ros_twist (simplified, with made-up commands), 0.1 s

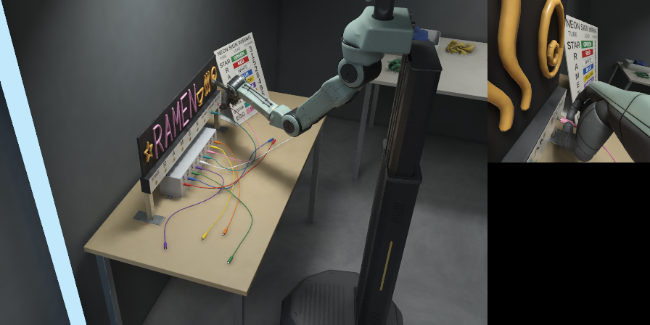R 642 -503 1007, 42 -11 -90, -19 -98 3, 0, tips 23 41 128, 25 66 131, 8 54 78, -14 51 70. Base. Camera 230 1709 2305, 11 -80 -59, -99 -14 0

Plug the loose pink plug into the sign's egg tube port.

twist: {linear: {x: 0.006, y: -0.008, z: 0.001}, angular: {x: 0.00, y: 0.00, z: 0.00}}
gripper: {position: 0.001}
thumb: {thumb_x: 0.000, thumb_y: 0.000, thumb_z: 0.000}
index: {index_x: 0.000, index_y: 0.000, index_z: 0.000}
middle: {middle_x: 0.000, middle_y: 0.000, middle_z: 0.000}
ring: {ring_x: 0.000, ring_y: 0.000, ring_z: 0.000}
cmd_vel: {linear: {x: 0.000, y: 0.000}, angular: {z: 0.00}}
